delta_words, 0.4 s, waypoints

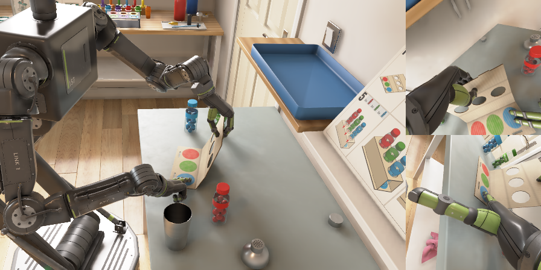R -17 873 836, 28 95 -11, 39 -1 92, 96, tips 123 4 33, 30 152 84, 7 161 91, -10 38 59, -28 36 54. L 105 688 993, -7 98 -17, -99 -6 9, 0, tips 17 -49 119, 20 -61 124, 3 -60 126, -12 -63 121, -27 -86 110. Base. Camera 1610, 5 57 82, 100 -9 0

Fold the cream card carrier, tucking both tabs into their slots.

R left 6 down 15 near 4 tipnear 5 tipleft 3t500500500i502491513m500489514r500500500l500500500 L left 23 down 2 away 3 tipnear 1 tipright 14t501489495i500507498m501513495r500502500l500500500 B500500500
